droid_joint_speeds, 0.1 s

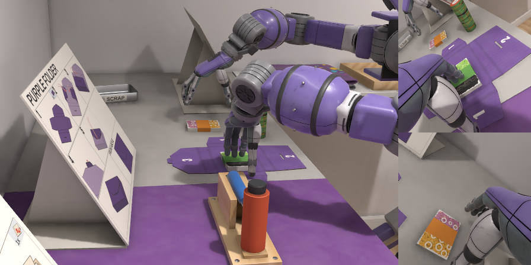R joints 126 62 -84 112 61 -73 57, 582 -246 72, 2 0 -100, 100 -6 2, 96, tips 15 -12 123, 21 104 125, 4 106 125, -13 107 122. L joints 120 41 -79 85 110 -73 -49, 558 102 40, 0 5 -100, 1 100 5, 96, tips 15 12 123, 21 -106 124, 4 -106 125, -13 -107 122. Torso joints 267. Base. Camera 827 1100 481, -15 -93 -35, -99 15 3

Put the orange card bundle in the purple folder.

[-0.20, -0.42, -0.08, -0.15, -0.34, -0.01, 0.40, 0.00, 0.000, 0.000, 0.000, 0.000, 0.000, 0.000, 0.000, 0.000, 0.000, 0.000, 0.000, 0.000, -0.01, 0.00, 0.00, -0.03, 0.01, -0.01, -0.02, 0.00, 0.000, 0.000, 0.000, 0.000, 0.000, 0.000, 0.000, 0.000, 0.000, 0.000, 0.000, 0.000, 0.000, 0.000, 0.000, 0.00]
